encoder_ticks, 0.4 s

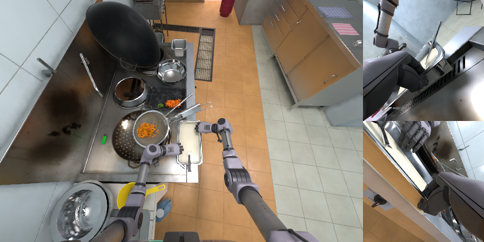R joints 22 3 56 60 -71 -113, 530 -129 848, 32 26 -91, -2 96 27, 0, tips 15 36 124, 21 51 124, 5 51 125, -11 52 122, -29 54 109. L joints -3 -2 69 -121 66 61, 372 23 848, 23 -28 -93, 0 96 -29, 0, tips 16 -43 123, 21 -57 125, 5 -59 125, -12 -61 121, -32 -64 109. Torso joints 628. Base. Head 0 66. Camera 219 0 1718, 41 0 -91, 0 -100 0
2302,2078,2691,2726,1242,764,0,15,36,124,21,51,124,5,51,125,-11,52,122,-29,54,109,2011,2029,2839,671,2801,2745,0,16,-43,123,21,-57,125,5,-59,125,-12,-61,121,-32,-64,109,628,0,0,2048,2048,2799

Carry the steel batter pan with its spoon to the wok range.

2300,2078,2695,2726,1243,767,6,15,32,124,21,57,124,5,58,125,-12,58,122,-31,59,108,2009,2029,2839,672,2799,2746,7,16,-37,123,22,-62,125,5,-64,125,-13,-66,121,-33,-69,109,628,0,0,2048,2047,2799
